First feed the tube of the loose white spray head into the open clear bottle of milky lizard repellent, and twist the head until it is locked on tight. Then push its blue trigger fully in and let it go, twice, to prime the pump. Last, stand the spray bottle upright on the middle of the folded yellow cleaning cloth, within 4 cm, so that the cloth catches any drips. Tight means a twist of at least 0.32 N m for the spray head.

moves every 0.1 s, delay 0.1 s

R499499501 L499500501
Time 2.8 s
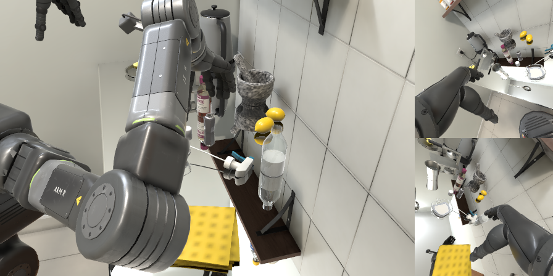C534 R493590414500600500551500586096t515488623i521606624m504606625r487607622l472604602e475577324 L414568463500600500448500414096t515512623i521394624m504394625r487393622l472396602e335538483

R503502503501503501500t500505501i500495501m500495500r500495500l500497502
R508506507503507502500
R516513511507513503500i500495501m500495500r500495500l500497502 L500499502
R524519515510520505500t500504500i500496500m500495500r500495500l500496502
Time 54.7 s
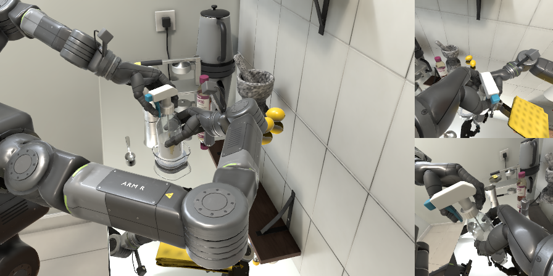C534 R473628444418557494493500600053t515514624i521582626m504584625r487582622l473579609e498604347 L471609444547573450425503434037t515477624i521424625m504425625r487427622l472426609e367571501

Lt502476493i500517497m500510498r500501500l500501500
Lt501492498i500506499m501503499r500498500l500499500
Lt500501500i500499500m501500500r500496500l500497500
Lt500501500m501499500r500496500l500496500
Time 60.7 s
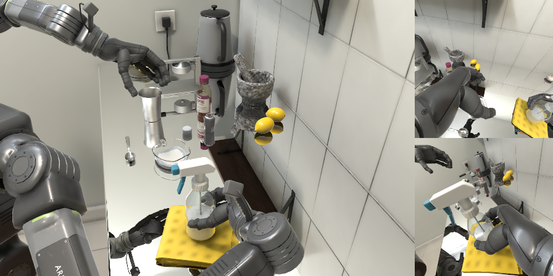C534 R493639389424556532538499592054t516514624i521582626m504584625r487582622l473579609e458640315 L463597451547573450425503434076t515499624i521408625m504408625r487407622l472406607e357568504

Rt500499500i500502500m500502500r500502500l500502500
Rt500499500i500502500m500502500r500503499l500503500
Rt500498500i500503500m500503500r500503500l500504500
Rt500490499i500508500m500508500r500508500l500510500
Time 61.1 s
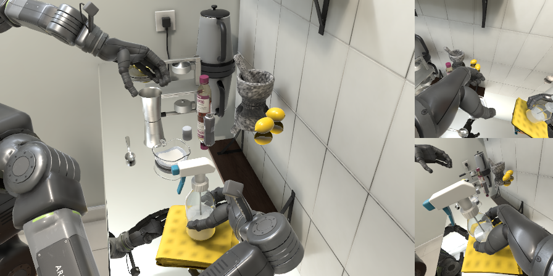C534 R492640389424556532538500592059t516511624i521585626m504586625r487585622l472581609e458640314 L463597451547573450425503434076t515499624i521408625m504408625r487407622l472406607e357568504

Rt500486500i500513500m500513500r500512500l500513498
Rt500486500i500513500m500513500r500513499l500513496
Rt500492500i500507499m500507499r500507499
Ri500500499m500501500
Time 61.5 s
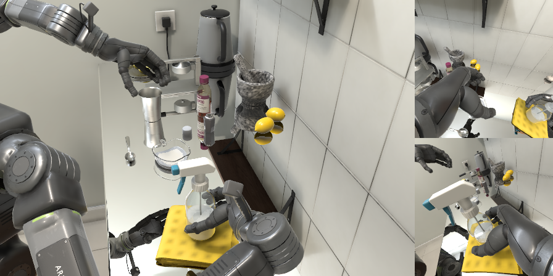C534 R492640389424556532538500592089t515496624i521599626m504601625r487598622l472597606e458640314 L463597451547573450425503434076t515499624i521408625m504408625r487407622l472406607e357568504

Ri500498500m500497500
R502497500
R507494498
R514488495
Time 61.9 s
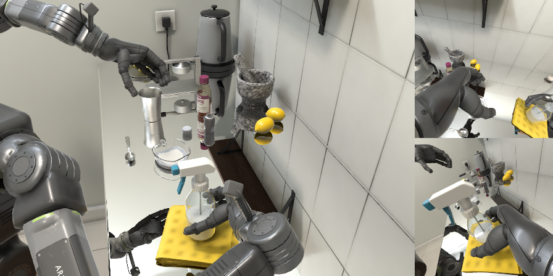C534 R493639389424556532538500592087t515496624i521598626m504598625r487598622l472598605e459639315 L463597451547573450425503434076t515499624i521408625m504408625r487407622l472406607e357568504

R522482492e518486504
R529477489e523481506
R533475487t500501500
R531476488
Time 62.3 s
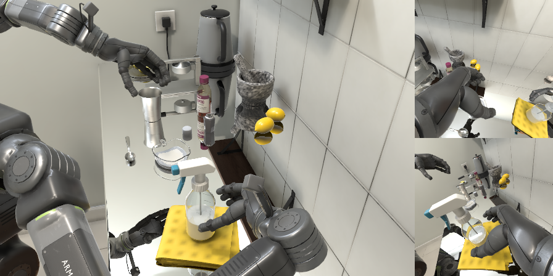C534 R503632385424556532538500592087t515496624i521598626m504598625r487598622l472598605e468633317 L463597451547573450425503434076t515499624i521408625m504408625r487407622l472406607e357567504

R524480491 L499500502
R515487495
R506493498
hold
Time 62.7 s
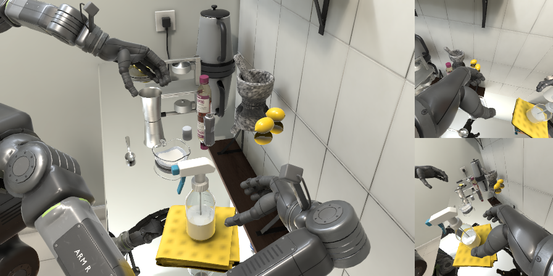C534 R513625381424556532538500592086t516497624i521598626m504598625r487598622l472598605e474628320 L463598451547573450425503434076t515499624i521408625m504408625r487407622l472406607e357568504

hold
hold
hold
hold
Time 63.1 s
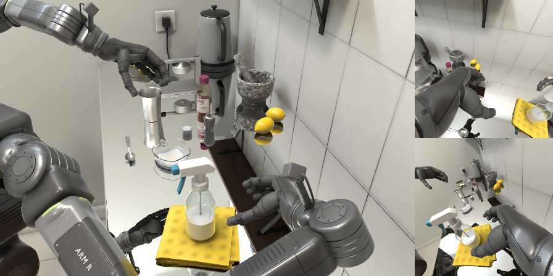C534 R513625381424556532538500592086t516497624i521598626m504598625r487598622l472598605e474628320 L463597451547573450425503434076t515499624i521408625m504408625r487407622l472406607e357568504

hold
hold
hold
hold
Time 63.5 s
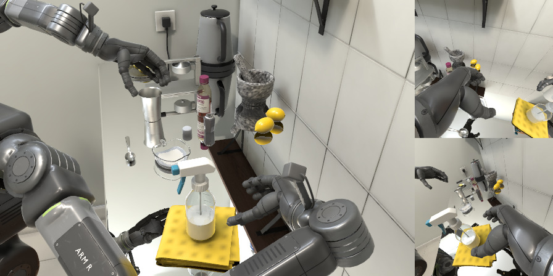C534 R513625381424556532538500592086t516497624i521598626m504598625r487598622l472598605e474628320 L463597451547573450425503434076t515499624i521408625m504408625r487407622l472406607e357568504

done
